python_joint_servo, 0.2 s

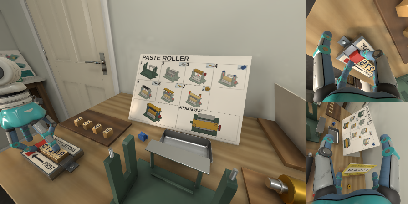R joints 15 67 3 128 -82 57 -102, 419 -254 310, 48 74 -47, 83 -56 -5, 126, tips 0 -73 123, 72 0 123, 0 72 123, -72 0 123. L joints 35 97 -71 121 -94 50 31, 284 438 33, -1 -14 -99, 100 -3 -1, 24, tips 0 19 123, 76 0 122, 0 -18 123, -75 0 122. Torso joints 488. Camera 162 32 294, 84 31 -44, 35 -94 0
right.servo_j([0.270, 1.177, 0.060, 2.230, -1.424, 0.994, -1.784])
right.gripper.move(0.126)
right.move_thumb(0.000, -0.073, 0.123)
right.move_index(0.072, 0.000, 0.123)
right.move_middle(0.000, 0.072, 0.123)
right.move_ring(-0.072, 0.000, 0.123)
left.servo_j([0.617, 1.693, -1.231, 2.117, -1.641, 0.868, 0.545])
left.gripper.move(0.024)
left.move_thumb(0.000, 0.019, 0.123)
left.move_index(0.076, 0.000, 0.122)
left.move_middle(0.000, -0.018, 0.123)
left.move_ring(-0.075, 0.000, 0.122)
torso.move(0.488)

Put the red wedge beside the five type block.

left.servo_j([0.618, 1.695, -1.230, 2.118, -1.639, 0.870, 0.544])
left.gripper.move(0.026)
left.move_thumb(0.000, 0.021, 0.123)
left.move_middle(0.000, -0.020, 0.123)
left.move_ring(-0.077, 0.000, 0.122)
